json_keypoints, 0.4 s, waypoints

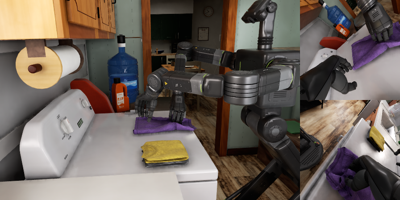R 393 -66 931, 8 -28 -96, 8 96 -27, 20, tips 15 32 124, 21 65 125, 4 67 125, -13 62 121, -28 64 109. L 564 100 1015, 18 0 -98, -26 97 -5, 40, tips 15 -20 125, 21 -74 125, 4 -75 125, -12 -75 122, -28 -77 109. Base. Camera 593 1048 1353, -4 -96 -26, -100 5 -2
{"right": {"points": [382.7, -31.8, 1045.3, 390.9, -84.5, 936.0, 394.1, -46.6, 925.1], "thumb": [15.2, 31.7, 123.7], "index": [21.1, 65.4, 125.3], "middle": [4.0, 67.1, 125.1], "ring": [-12.5, 62.0, 121.2], "little": [-28.0, 63.9, 109.1]}, "left": {"points": [542.7, 100.5, 1133.1, 556.2, 129.2, 1013.6, 571.5, 71.8, 1016.3], "thumb": [15.0, -19.6, 124.6], "index": [21.1, -73.8, 125.4], "middle": [3.6, -74.6, 125.2], "ring": [-12.2, -74.9, 121.9], "little": [-27.6, -77.0, 109.4]}, "base": [0.0, 0.0, 0.000]}

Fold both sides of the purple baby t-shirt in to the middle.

{"right": {"points": [385.7, -25.8, 1079.8, 393.4, -87.9, 973.1, 398.3, -30.8, 956.9], "thumb": [15.2, 19.3, 124.2], "index": [21.1, 74.1, 125.3], "middle": [4.0, 73.7, 125.1], "ring": [-12.6, 73.7, 121.7], "little": [-27.0, 76.9, 109.1]}, "left": {"points": [543.2, 100.2, 1133.2, 556.4, 129.2, 1013.7, 571.4, 71.3, 1016.3], "thumb": [15.2, -19.5, 124.8], "index": [21.0, -73.7, 125.4], "middle": [3.6, -74.7, 125.1], "ring": [-12.2, -74.2, 121.9], "little": [-27.6, -77.2, 109.4]}, "base": [-0.1, 0.1, 0.000]}
